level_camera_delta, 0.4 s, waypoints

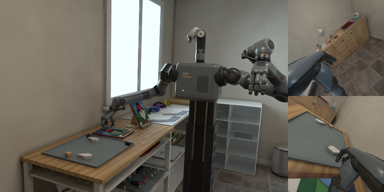R -263 529 1792, 1 100 0, -76 0 -65, 27, tips 17 16 108, 27 76 109, 6 43 74, -13 40 66. L 496 127 1077, 0 100 0, 47 0 88, 96, tips 17 13 122, 29 -106 123, 6 -107 125, -18 -107 121. Base. Camera 603, 0 15 99, 100 -3 0

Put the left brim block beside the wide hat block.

R434508497501569501501t500499501i500499500m500500500r500500500 L499500500 B500500500
